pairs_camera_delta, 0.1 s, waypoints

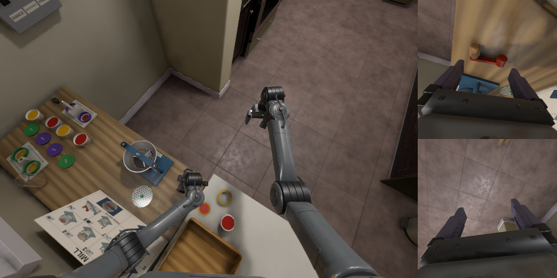R 239 -87 831, 0 36 93, -100 -4 2, 94. L -144 231 929, -36 23 91, -31 88 -35, 94. Base. Camera 1013, 0 -36 -93

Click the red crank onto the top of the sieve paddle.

R: position x=+0 y=+0 z=+0 | L: position x=+0 y=+9 z=+22 rotation rx=+0.4 ry=-0.2 rz=-0.1 | base forward=+0 left=+0 turn_left=+0.0
